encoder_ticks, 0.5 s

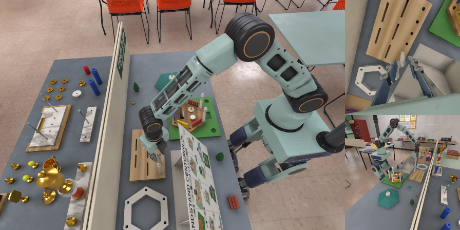R joints 5 44 12 92 -12 45 66, 571 32 897, 0 0 -100, -81 -59 0, 35. Torso joints 391. Base. Camera 539 366 1659, -6 -57 -82, -99 14 -2
2105,2551,2185,3093,1912,2565,2797,35,391,0,0,2048

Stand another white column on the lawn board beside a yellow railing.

2104,2557,2183,3095,1911,2556,2797,11,391,0,0,2048
